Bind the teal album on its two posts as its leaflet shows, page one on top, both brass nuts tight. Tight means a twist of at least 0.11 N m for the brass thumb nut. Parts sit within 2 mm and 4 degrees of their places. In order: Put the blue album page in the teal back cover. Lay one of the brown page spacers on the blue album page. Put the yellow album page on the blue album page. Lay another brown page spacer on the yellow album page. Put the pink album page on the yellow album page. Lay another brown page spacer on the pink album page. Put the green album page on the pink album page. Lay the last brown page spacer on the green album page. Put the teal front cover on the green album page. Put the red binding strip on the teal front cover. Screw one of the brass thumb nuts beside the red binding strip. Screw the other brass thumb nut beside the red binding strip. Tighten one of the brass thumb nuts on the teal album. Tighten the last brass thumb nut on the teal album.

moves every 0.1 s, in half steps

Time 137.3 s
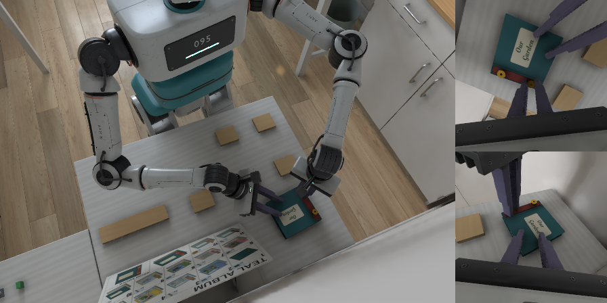C566 R545751316574566489485500401035e422719332 L564751328501600500416501554016e580666399

L498500501501610502500
L498500501500610500500
L498500501500612500500e501494502
L500500500500588500500
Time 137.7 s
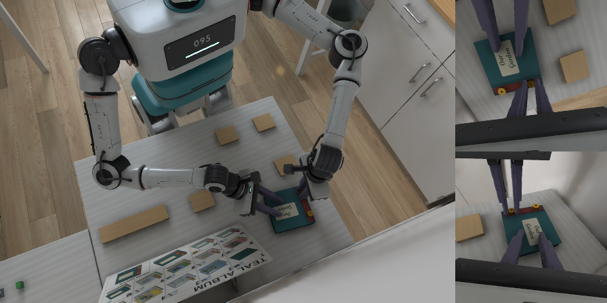C566 R545751316574566489485500401035e422718332 L564751328500600499491501600016e580666400

L502500499500542500500
hold
hold
L500500500500546500500
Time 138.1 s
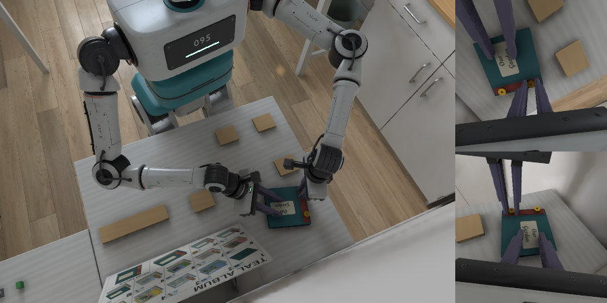C566 R545751316574566489485500401035e422718332 L564751328500600499501501600016e580666399

L500500500502588499500
L500500500502604499500
L500500500500598500500
L502500499500560500500
